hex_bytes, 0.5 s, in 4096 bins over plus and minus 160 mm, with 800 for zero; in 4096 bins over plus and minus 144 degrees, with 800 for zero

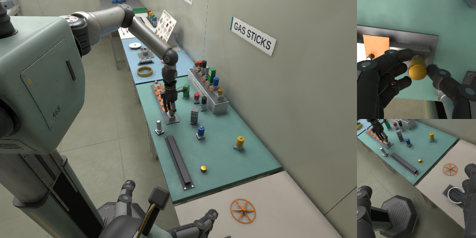R -22 336 153, 28 58 77, 90 13 -42, 126, tips 0 -75 145, 23 74 147, 0 74 147, -23 74 147. L -44 729 887, 0 100 -1, 36 -1 -93, 27, tips 0 23 145, 23 -13 145, 0 -21 147, -23 -13 145. Base. Camera 798, 0 67 75, 100 0 0

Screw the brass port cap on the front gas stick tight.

8008008008008008000008008008008008008008008008008008008007FD8078048007FE585B9F80083880C80077C8158007D87FD80077C815800800800
